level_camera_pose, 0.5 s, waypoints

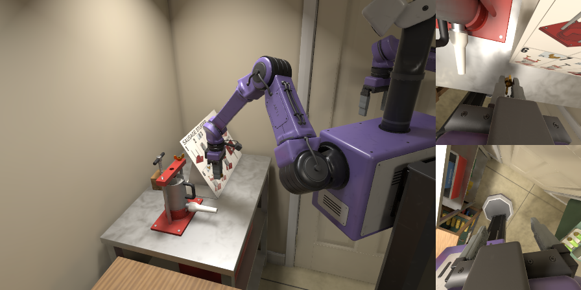R 553 344 938, 0 100 0, 94 0 34, 94. L -34 593 944, 0 100 0, 31 0 95, 17. Base. Camera 722, -3 43 90, 100 6 0
R638586485500600500594500534094 L491648486500600500531500595017 B500500500

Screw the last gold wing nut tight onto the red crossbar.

L470626468499600500454500589000
